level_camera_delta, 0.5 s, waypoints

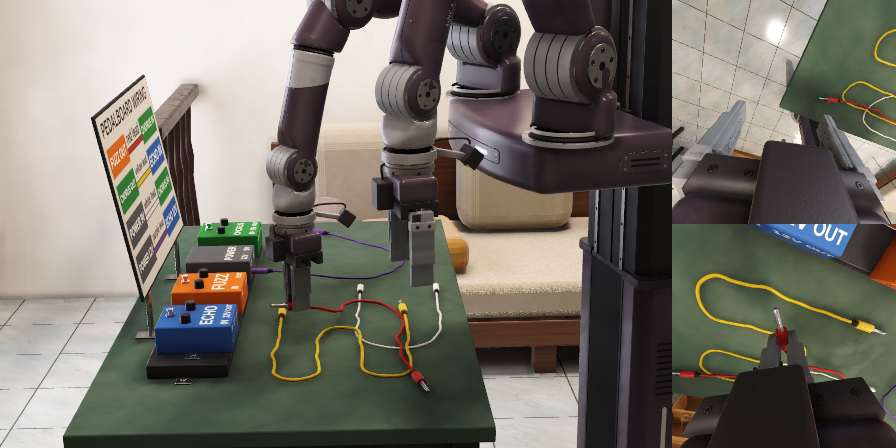R -82 625 1683, 0 100 -1, -48 1 88, 12. L 81 454 1350, 0 100 0, -20 0 98, 94. Base. Camera 703, -1 28 96, 100 3 0

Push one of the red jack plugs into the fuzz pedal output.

R471511579501558500488 L500500500500500500500 B501500500
